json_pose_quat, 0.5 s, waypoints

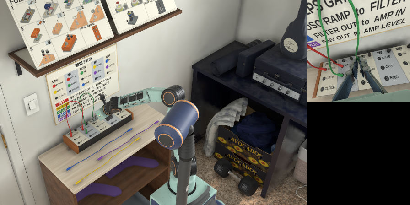R 659 70 98, 67 5 -74, 6 -100 -2, 9. Base. Camera -744 1004 1532, 55 -56 -62, -70 -71 1
{"arm": {"position": [0.659, 0.070, 0.098], "rotation": [0.019, -0.932, -0.023, -0.362], "gripper": 0.009}, "base": [0.000, 0.000, 0.000]}

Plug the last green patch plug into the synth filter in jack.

{"arm": {"position": [0.659, 0.070, 0.086], "rotation": [0.015, -0.932, -0.025, -0.361], "gripper": 0.000}}
